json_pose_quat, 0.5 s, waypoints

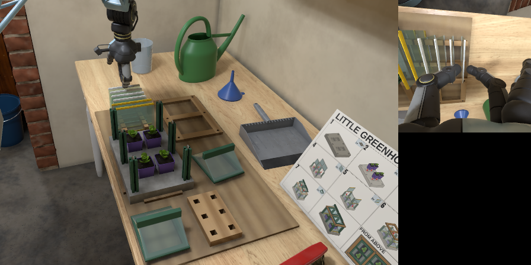R 550 581 154, -1 13 -99, -2 99 13, 11, tips 0 -20 175, 30 124 158, 0 14 176, -30 124 157. Base. Camera 339 -653 787, 33 75 -57, 93 -36 6
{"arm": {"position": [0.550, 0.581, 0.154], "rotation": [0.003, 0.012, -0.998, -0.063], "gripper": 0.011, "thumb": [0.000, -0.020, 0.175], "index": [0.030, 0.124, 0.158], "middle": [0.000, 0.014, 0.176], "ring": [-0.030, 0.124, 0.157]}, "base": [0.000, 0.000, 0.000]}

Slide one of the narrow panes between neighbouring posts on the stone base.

{"arm": {"position": [0.548, 0.589, 0.131], "gripper": 0.013, "index": [0.030, 0.125, 0.157], "middle": [0.000, 0.017, 0.178], "ring": [-0.030, 0.125, 0.156]}}
